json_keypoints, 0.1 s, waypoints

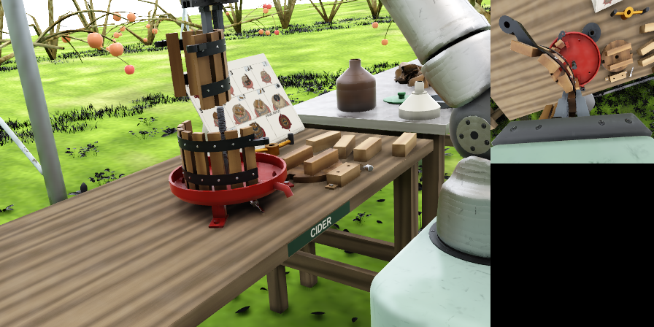R 624 -98 371, 0 0 -100, -27 -96 0, 12. Base. Camera -137 687 445, 64 -70 -30, -76 -64 -10
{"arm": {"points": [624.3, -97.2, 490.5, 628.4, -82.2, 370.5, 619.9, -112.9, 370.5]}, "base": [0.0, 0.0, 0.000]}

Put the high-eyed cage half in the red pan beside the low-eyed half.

{"arm": {"points": [638.8, -176.6, 490.5, 638.8, -166.8, 370.5, 639.2, -186.8, 370.5]}}
